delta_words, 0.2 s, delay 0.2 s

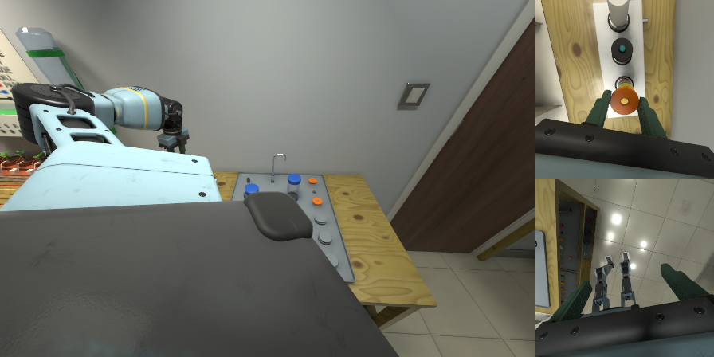R 292 260 -139, 0 100 0, 41 0 -91, 110. L -377 410 640, -16 98 6, 35 0 94, 42. Base. Head 66 39. Camera 608, 0 63 77, 100 0 0

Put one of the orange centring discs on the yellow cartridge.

R right 0 L right 8 down 30 away 4 tipaway 0 close 6 B500500500
